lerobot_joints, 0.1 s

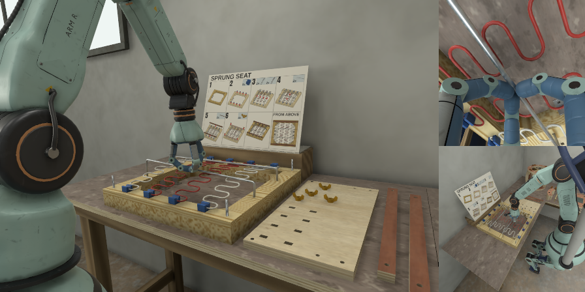R joints -8 7 121 -6 39 72, 374 40 73, 3 -3 -100, 50 -86 5, 1, tips 0 -6 130, 10 8 130, -6 3 131. Torso joints 152. Base. Camera -200 -458 283, 81 56 -18, 56 -83 -4
{"j1.pos": -7.6, "j2.pos": 7.4, "j3.pos": 121.0, "j4.pos": -5.9, "j5.pos": 39.1, "j6.pos": 71.7, "grip.pos": 1, "thumb_x.pos": 0.0, "thumb_y.pos": -6.1, "thumb_z.pos": 130.2, "index_x.pos": 10.2, "index_y.pos": 7.9, "index_z.pos": 130.5, "middle_x.pos": -5.6, "middle_y.pos": 3.2, "middle_z.pos": 130.7, "t1.pos": 151.7, "forward.pos": 0.0, "left.pos": 0.0, "turn_left.pos": 0.0}

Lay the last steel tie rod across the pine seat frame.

{"j1.pos": -9.0, "j2.pos": 8.5, "j3.pos": 121.7, "j4.pos": -9.0, "j5.pos": 37.5, "j6.pos": 76.0, "grip.pos": 0, "thumb_x.pos": 0.0, "thumb_y.pos": -2.1, "thumb_z.pos": 128.3, "index_x.pos": 1.1, "index_y.pos": 0.3, "index_z.pos": 126.0, "middle_x.pos": 2.6, "middle_y.pos": -1.9, "middle_z.pos": 125.8, "t1.pos": 151.4, "forward.pos": 0.2, "left.pos": 0.0, "turn_left.pos": 0.0}
